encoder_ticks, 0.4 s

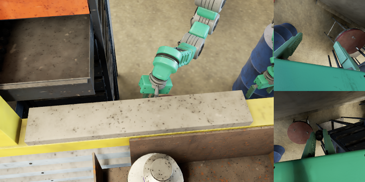R joints 44 -7 78 62 97 162 63, 335 -619 1158, 6 -29 -96, -11 -95 28, 23. L joints -39 -35 85 58 53 -138 92, 328 -33 973, 0 0 -100, 0 -100 0, 104. Torso joints 360. Base. Camera 805 -781 2043, -51 13 -85, 26 97 -1
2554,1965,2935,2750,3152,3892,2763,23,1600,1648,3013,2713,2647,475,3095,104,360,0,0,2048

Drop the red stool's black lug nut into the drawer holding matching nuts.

2593,2157,3014,2522,3106,3928,2727,18,1600,1648,3013,2712,2648,474,3096,104,360,0,0,2048
